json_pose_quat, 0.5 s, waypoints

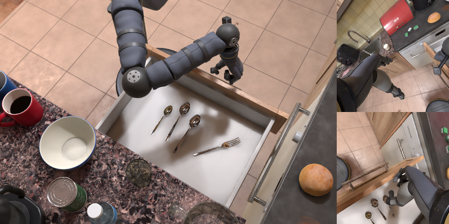R 452 -279 1038, -38 -27 -88, 85 27 -45, 17, tips 17 24 107, 17 67 108, 6 44 74, -10 40 66, -21 39 60. L 438 -53 1331, 0 0 -100, -100 0 0, 96, tips 15 12 123, 21 -106 124, 4 -106 125, -13 -107 122, -28 -104 102. Camera 563 -901 2063, -20 37 -91, 91 42 -3
{"right": {"position": [0.452, -0.279, 1.038], "rotation": [0.081, -0.560, -0.793, 0.229], "gripper": 0.017, "thumb": [0.017, 0.024, 0.107], "index": [0.017, 0.067, 0.108], "middle": [0.006, 0.044, 0.074], "ring": [-0.010, 0.040, 0.066], "little": [-0.021, 0.039, 0.060]}, "left": {"position": [0.438, -0.053, 1.331], "rotation": [0.000, -0.707, 0.707, 0.000], "gripper": 0.096, "thumb": [0.015, 0.012, 0.123], "index": [0.021, -0.106, 0.124], "middle": [0.004, -0.106, 0.125], "ring": [-0.013, -0.107, 0.122], "little": [-0.028, -0.104, 0.102]}}

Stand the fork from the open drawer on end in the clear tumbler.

{"right": {"position": [0.471, -0.338, 1.031], "rotation": [0.059, -0.700, -0.692, 0.168], "gripper": 0.012, "thumb": [0.017, 0.028, 0.107], "index": [0.017, 0.065, 0.108], "middle": [0.006, 0.044, 0.075]}, "left": {"position": [0.438, -0.053, 1.332]}}
